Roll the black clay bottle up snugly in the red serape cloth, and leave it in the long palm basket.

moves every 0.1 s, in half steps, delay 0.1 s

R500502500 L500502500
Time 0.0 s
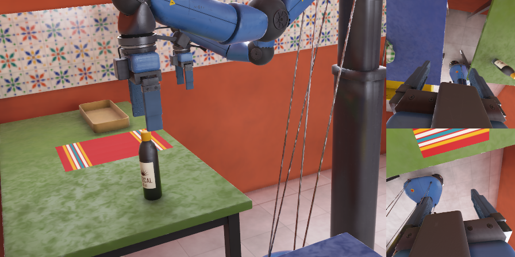C519 R485603670500600500465500594094e554569639 L473565446500600500465500594094e537526490

R500506500 L500506500
R500520500e500518500 L500520500e500518500
R502536500e500536500 L502536500e500536500
R502548500e500544500 L502548500e500546500
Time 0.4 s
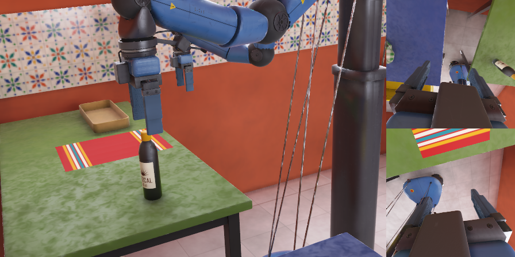C519 R485607670500600500465500594094e554573639 L474569446500600500465500594094e537530490

R500554500e502542500 L500554500e500544502
R500552500e502540500 L500552500e500542502
R500544500e500540500 L500544500e500540500
R500540500e498540500 L500538500e500540500
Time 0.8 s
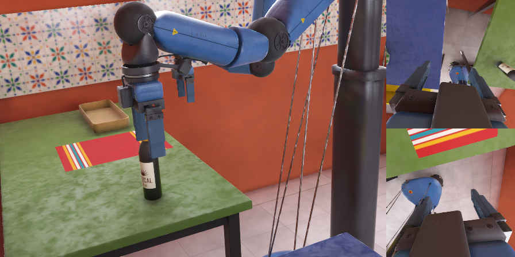C519 R485617670500600500465500594094e555580639 L473579446500600500465500594094e537538490

R500538500e498540500 L500538502e500540500
R500532500e496540503 L500532500e498536500
R500518500e496530503 L500520500e498526498
L500506500
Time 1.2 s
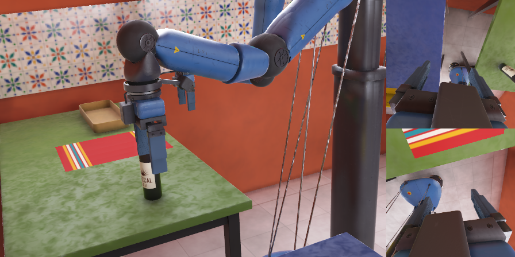C519 R485624670500600500465500594094e554589639 L473586446500600500465500594094e537546490

hold
hold
hold
R498504488501498504500
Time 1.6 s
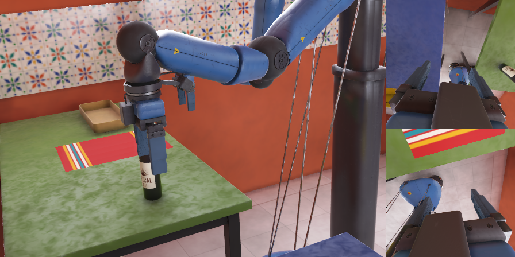C519 R485624670500600500465500594094e554591639 L473586446500600500465500594094e537548490

R496502470503496510500
R494500444505492517500
R492500420506490523500
R492498404504486528500
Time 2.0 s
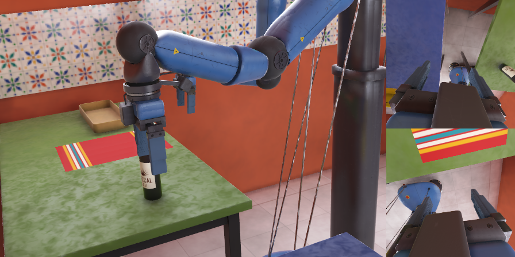C519 R483624658488599503460492591094e563591635 L473586446500600500465500594094e537548490

R490496396501482530500
R490496392497480531500
R489496390494478529500
R491496390492478528500
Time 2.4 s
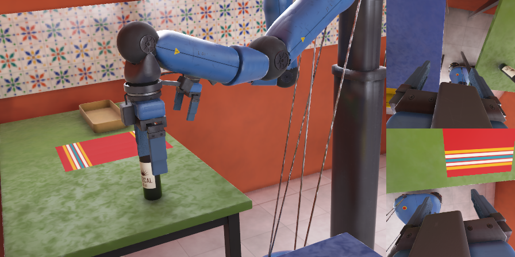C519 R481622635466594499450483585094e577590636 L473586446500600500465500594094e537548490

R491494388490478528500
R493494386486478526500
R493494386484478525500
R493494386480480525500
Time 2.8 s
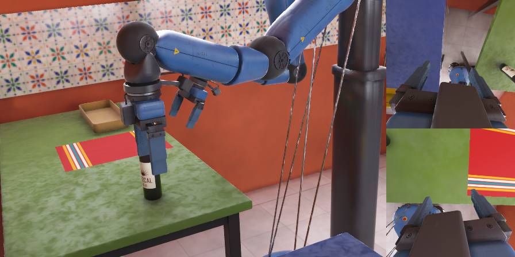C519 R479620610450585485441479578094e583588642 L473586446500600500465500594094e537548490

R493496386477482524500
R493496386475484522500
R491496384473484520500
R491498388471486521500
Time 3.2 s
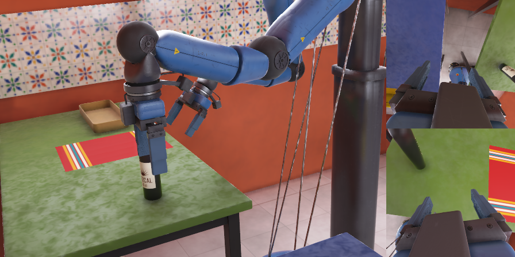C519 R478619585439571464435482574094e581588647 L473586446500600500465500594094e537548490

R490498394468490519500
R489500403466492517500
R487504411466494515500
R484510423466496513500
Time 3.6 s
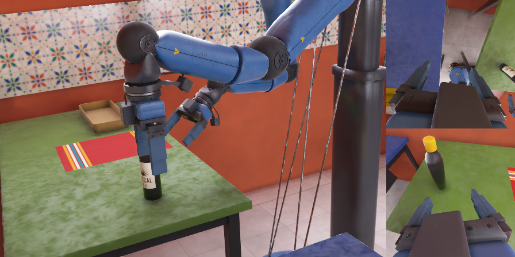C519 R475619564434552446432490573094e576589647 L473586446500600500465500594094e537548490

R482512436467498511500
R485514454477500508500
R490512471484500504500
R496508486
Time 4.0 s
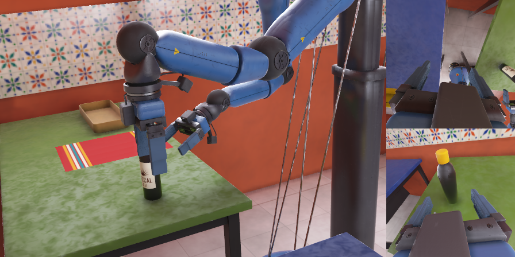C519 R472621553432537437432500574094e571590644 L473586446500600500465500594094e537548490

hold
hold
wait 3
R498504500
hold
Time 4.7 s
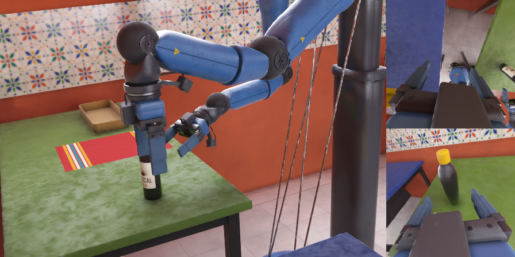C519 R472621553432536437432500573094e571590643 L473586446500600500465500594094e537548490

R500504500
hold
hold
R493504495
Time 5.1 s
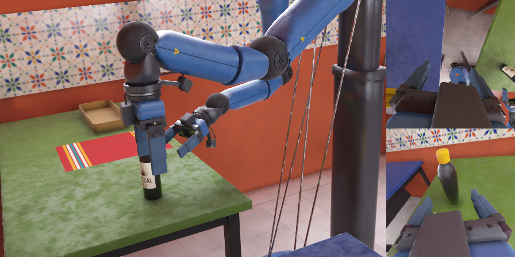C519 R472622553432536437432500573094e570590643 L473586446500600500465500594094e537548490

R486510488500500502493
R476516477
R467518469500500500489
R462520465
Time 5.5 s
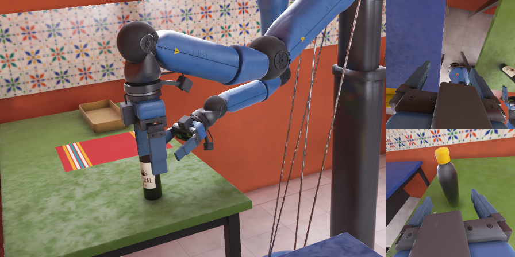C519 R468624549431536437432500573093e565591638 L473586446500600500465500594094e537548490

R462522463500500500492
R464522465
R467520467
R474516476
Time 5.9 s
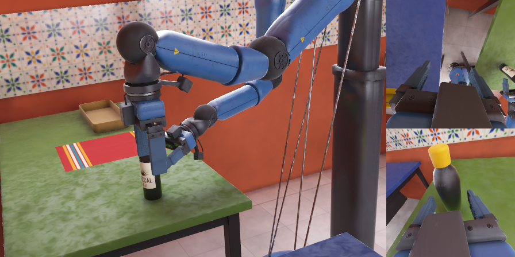C519 R459628541431536437432500573077e556591630 L473586446500600500465500594094e537548490

R483512484
R491506493
hold
hold
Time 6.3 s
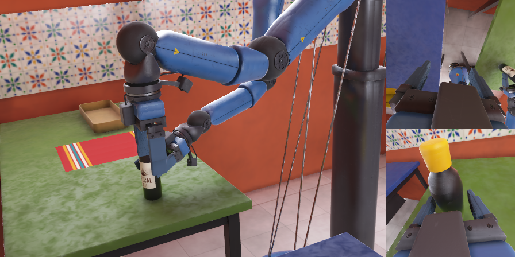C519 R456630538431536437432500573077e553590628 L473586446500600500465500594094e537548490

R502502502500500500460
R502502500500500500460
R500502500500500500460
hold
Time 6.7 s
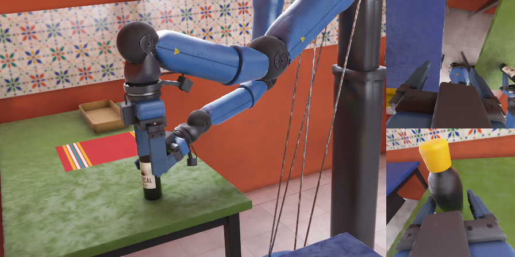C519 R456630538431536437432500573077e553590628 L473586446500600500465500594094e537548490

R500502500500500500460
R500502500500500500460
R500502500500500500490
R500502500500500498490
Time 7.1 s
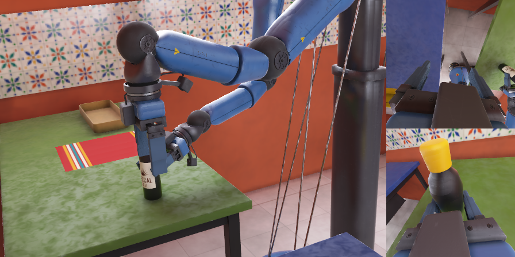C519 R456630538431536437432499573055e553590628 L473586446500600500465500594094e537548490

R500502500500500498490
hold
hold
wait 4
R502494502504498499500 L501510508500504500490
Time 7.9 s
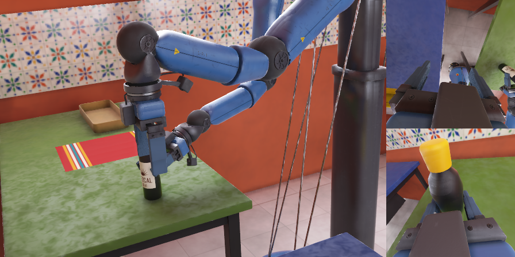C519 R456630538431536437432500573055e553590628 L473586446500600500465500594094e537548490

R505484503510498499500 L503520520500508500466
R507472507520494497500 L506536538500514500500
R512466510528492496500 L508550551500520500460
R517470516530490496500 L510562565500524500460
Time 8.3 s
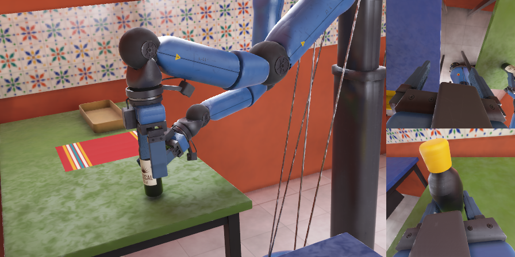C519 R457626539435545439430493571055e554590628 L474592452500600500472500596083e539555495

R519478517532488495500 L513566571500526500460
R519486517534486495500 L517566574500528500469
R519492519533484493500 L521564574500528500500
R521496521531484491500 L526564575500528500500
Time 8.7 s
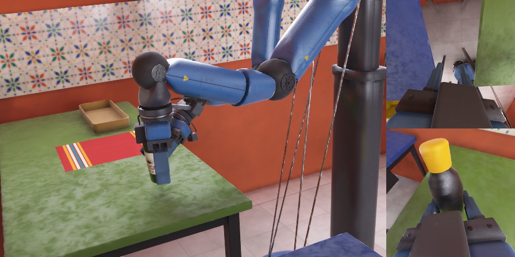C519 R461622543443562447423480560055e554590628 L477606467500600500493500600030e546567506

R526498524531484491500 L529562574500528500500
R528502526531482491500 L538558575500528500500
R528506526531482491500 L542554575500530500500
R529508528531482491500 L546552574502530500500
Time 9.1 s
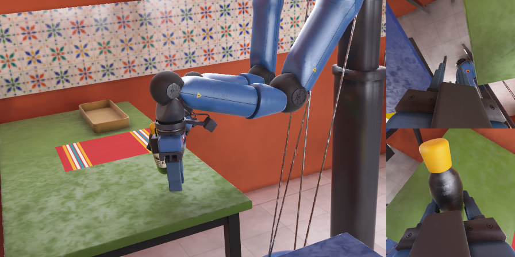C519 R467622548454578457414473544055e552590627 L484619484500600499514501599030e557578517

R529510528531482491500 L549548571502530500500
R529512528531484489500 L555546571500530500500
R529514528531484489500 L559542570500530500500
R527516530531484491500 L565538569502530500500
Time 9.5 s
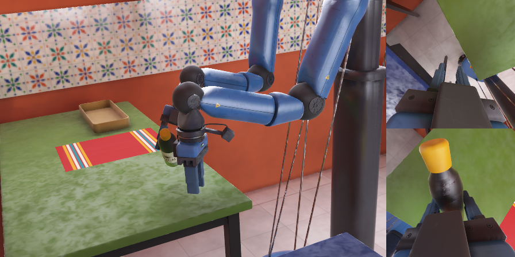C519 R473625555465589472407472526055e550590625 L495629500500600499537501593030e572586526

R527516530533484491500 L569534566502532500500
R527516528533484491500 L574530564500532500500
R527518528531484491500 L576526561500532500500
R527522530531484491500 L579522557500532500500
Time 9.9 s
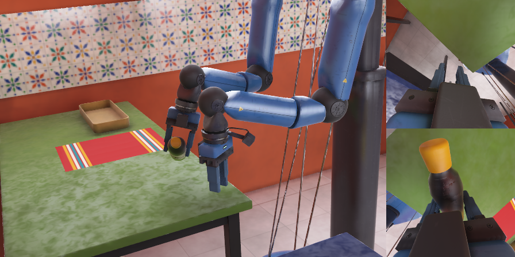C519 R478628560473596488404474509055e549589623 L509635512500600500556500583030e586590531

R527522528531482489500 L583516552500532500500
R527522528531482489500 L586510550502534500500
R525522529529482490500 L588506547502534500500
R524524527529480490500 L591500541500534500500
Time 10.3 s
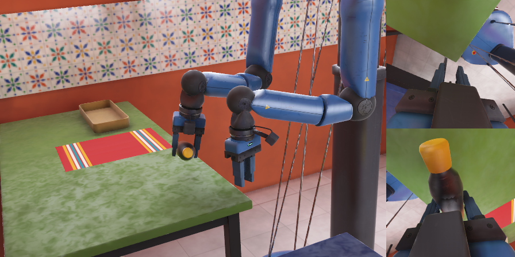C519 R485634568482598511402483489055e548589620 L529638526500600500577500564030e611590536

R522526525527478490500 L591494537500534498500
R522526525525478490500 L584492532502530498500
R520524523525480490500 L575492525502526500500
R515518516519486493500 L555492516500520500500
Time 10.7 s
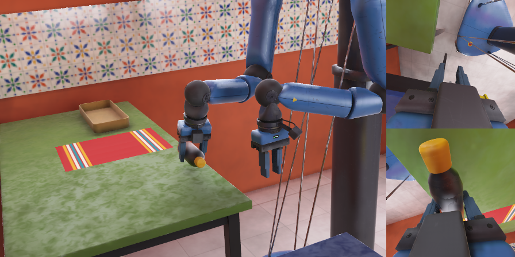C519 R490639574486595528405495470055e548588619 L548636533500600500590500543030e630586536

R507510507510492497500 L534496511500514500500
R505504503504496497500 L515500506
hold
R500500500
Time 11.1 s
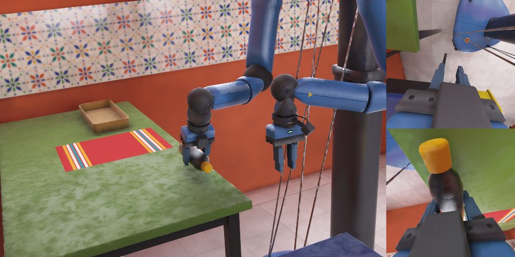C519 R491641575487593534406500465055e548588618 L555635535500600500594500535030e635584535

hold
hold
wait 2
R502498500 L500504500
hold
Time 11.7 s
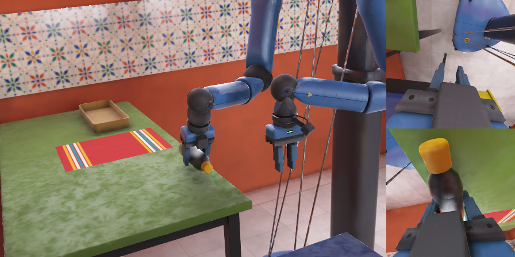C519 R491641575487593533406500465055e548588618 L555635535500600500594500535030e635584535

hold
hold
B501498500
B503493500
B507485501
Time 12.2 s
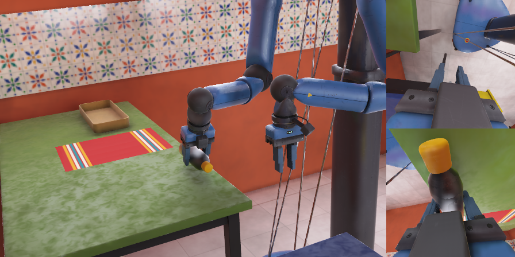C519 R491641575487593534406500465055e547588619 L555636535500600500594500535030e634584536

B511476502
B515469502
B518462502
B521456503
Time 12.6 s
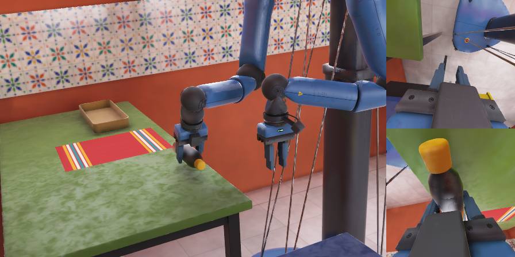C519 R482641583487593534407500464055e537588629 L546636544500600500593500536030e624584546

B523451503
B525447503
B527443504
B529440504
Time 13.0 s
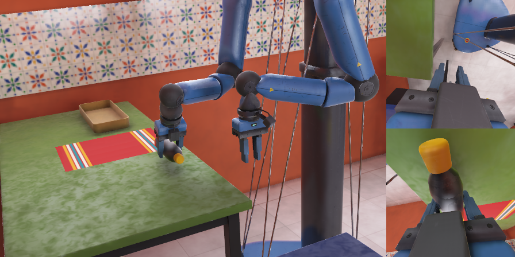C519 R464641599487593533407500463055e518588646 L529636560500600500593500537030e606584564

B529438504
B529438504
B529439504
B529440503
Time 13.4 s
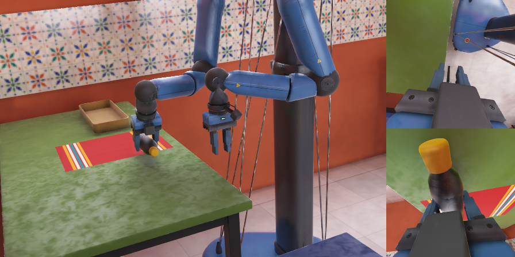C519 R442641619487593533407500462055e495588666 L507636581500600500593500538030e584584585

B527442503
L502502500 B526446504
B524451504
B521456503
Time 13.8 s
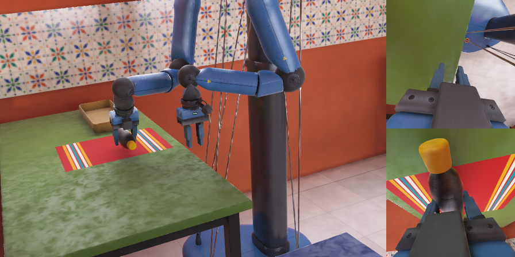C519 R422641637486593533408500461055e475588683 L487636599500600500592500539030e565584603

B517462502
B515469502
B511476501
B508483501
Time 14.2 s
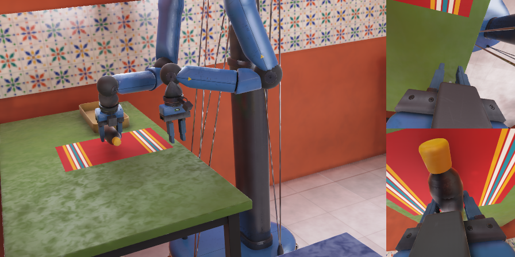C519 R409641648486593533408500461055e463588694 L474636611500600500592500540030e553584614

B504491501
hold
hold
R512498501
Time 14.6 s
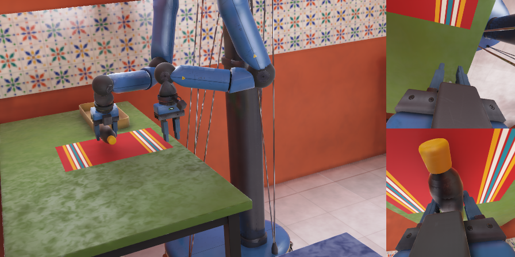C519 R406641650486594533408500460055e461588695 L471636613500600500592500540030e551584616

R521498508
R534500519
R549502525
R565504529
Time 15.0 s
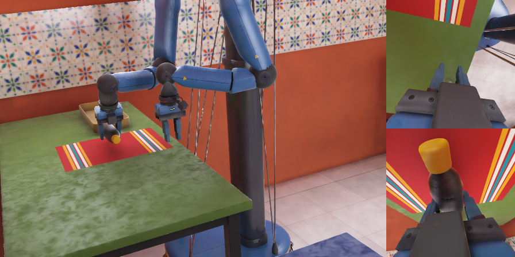C519 R412641652486593533408500460055e466590700 L472636612500600500592500540030e552584616

R569508529
R555520522502500500500
R531530513
R513530505
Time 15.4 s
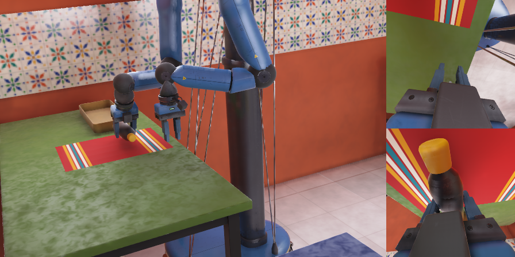C519 R424643657485593533408500460055e471591708 L472636613500600500592500540030e551584616

R504522502500500500500
R500512500
hold
hold
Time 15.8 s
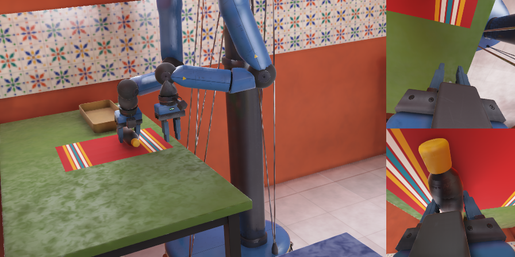C519 R425649658486593533408500460055e472591709 L472636613500600500592500540030e551584616

hold
hold
hold
R498500500
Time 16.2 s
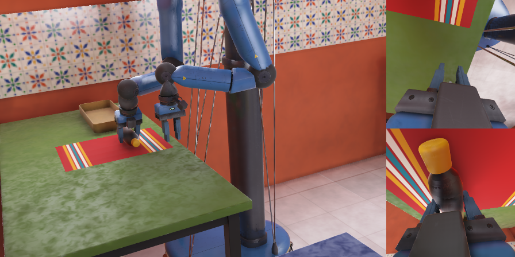C519 R425648658486593533408500460055e472591709 L472636613500600500592500540030e551584616

hold
hold
hold
R500502500500500500524 L500502504
R500500500 L499504508
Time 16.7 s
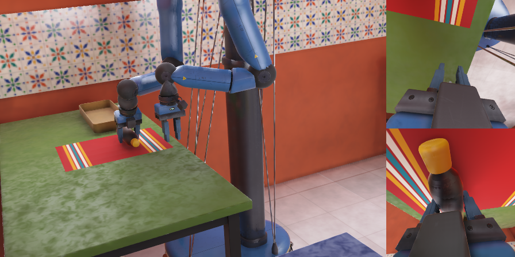C519 R425649658486593533408500460055e472591709 L472636613500600500592500540030e551584616

R502494500496500498500 L499506514
R502488498492500497500 L498506520
R502478498483500494500 L497506526
R504466496477500488500 L496508535
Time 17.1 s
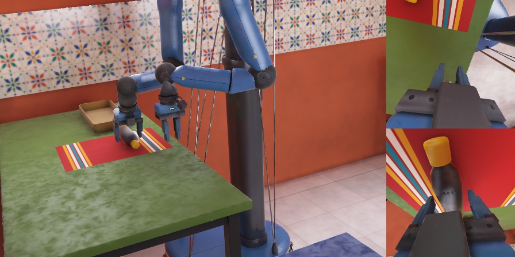C519 R425645658488596526408499460079e473591711 L471637617500600500592500540030e551584612

R503460494472500487500 L494510543
R506460497470500487492 L493510547
R516466522473500489500 L493512549
R525476550479500490480 L493512551
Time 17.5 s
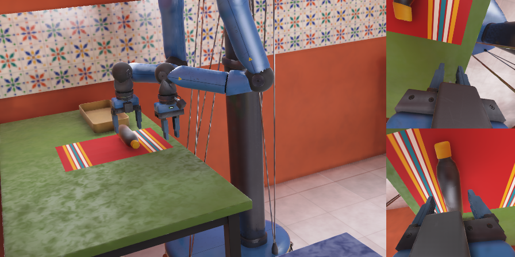C519 R427636659497600505408500460079e478591718 L470639627500600500592500540030e547586606

R534492573489500495500 L493512551
R537504587496500498471 L495514549
R538510591 L494518543
R538512591502500500488 L496524537
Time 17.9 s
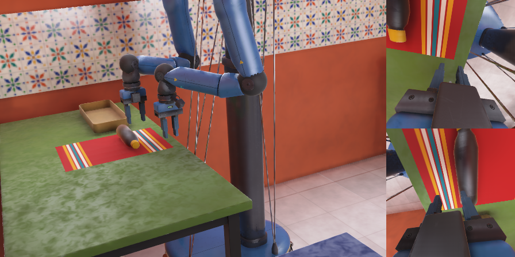C519 R435636677500600499408500460046e493587731 L468641638500600500592500540030e540587603

R537512589 L498530522
R535516585502500500495 L499534510
R527532568 L500532502
R519550546500500502500 L500530500
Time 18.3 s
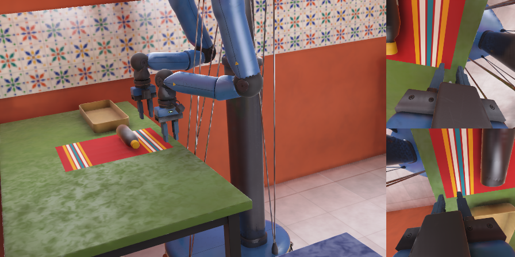C519 R442640694500600500408500460030e511580735 L468648641500600500592500540030e538588603

R511558525 L500526498
R503556508 L500520500
R498544500 L500516500
R498530500 L500510500
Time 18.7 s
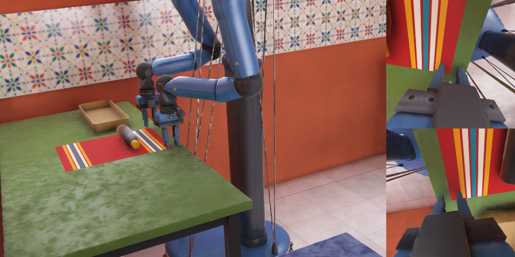C519 R444650697500600500408500460030e514579734 L468652641500600500592500540030e538588603

R500516500 L500508500
hold
hold
L500508500500500498500
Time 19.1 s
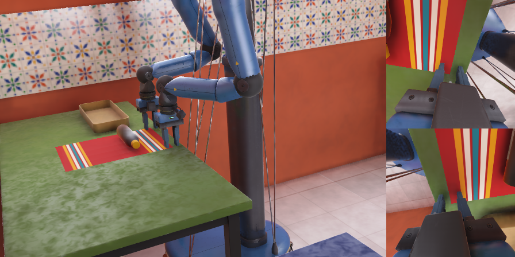C519 R444652697499600500408499460030e513579734 L468652641499600500592501540030e538588603

R500506500
R500508500500500498494 L500508500500500498494
R498508498 L498508498
R496506498502500498488 L494508497500500500488
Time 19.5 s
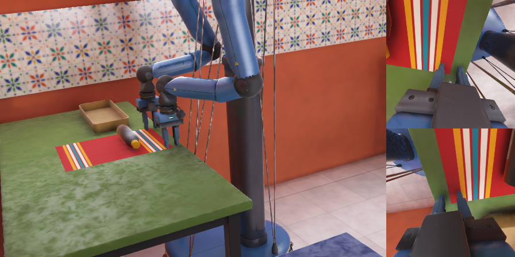C519 R444652697499600500408499460030e513580734 L468652641499600499592501540025e538588603

R494506497 L494508497
R494506499500500498493 L494508497500500498494
R494508499500500500500 L494508497
R494506499502500500495 L494508497500500498495
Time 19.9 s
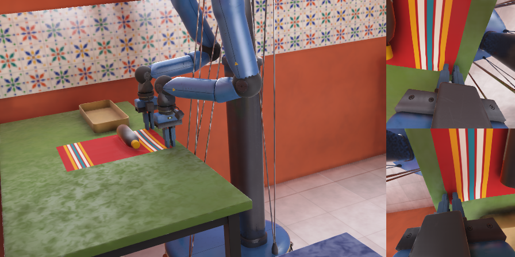C519 R442652697499600500408499460012e512580733 L467652640500600500592501540012e537588604

R494506497 L493508495
R494508497500500498495 L493508495500500500495
R492508497 L494506497500500500500
R494508499 L496508496
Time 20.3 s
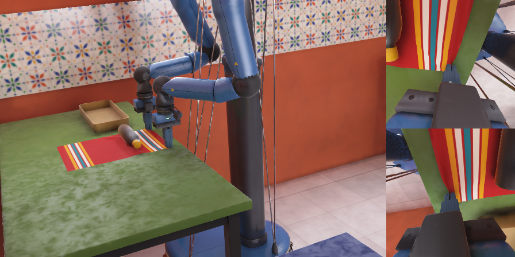C519 R441652696500600500408500460001e511581733 L465652640499600500592501540001e537588605

R496506498 L496508496
hold
R498508500
L498506498
hold
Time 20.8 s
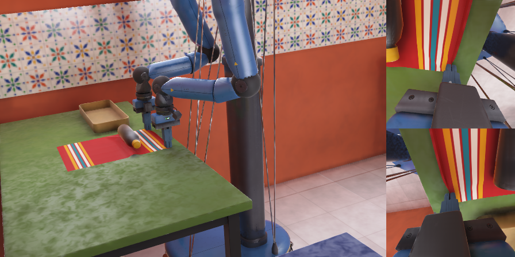C519 R440652696500600500408500460001e510581732 L465652640500600500592500540001e537588605

hold
R496496498 L496494496
R492482497 L491480495
R485460493 L485460493
R479444490 L479446490
